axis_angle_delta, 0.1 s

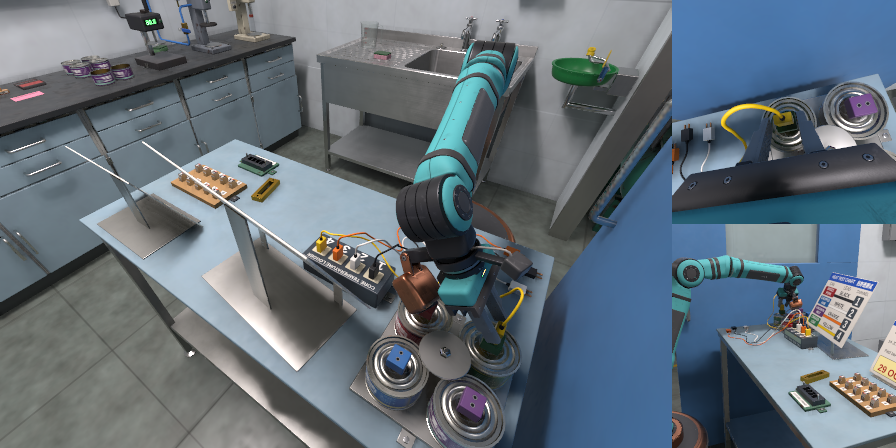R 707 455 131, -18 59 -79, 96 28 -2, 35. Base. Camera 1059 502 584, -45 -59 -67, -78 63 -2

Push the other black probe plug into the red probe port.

position: -0.1 -0.6 4.3; rotation: -0.61 -0.79 0.07 0.1
base: 0.0 0.0 0.0
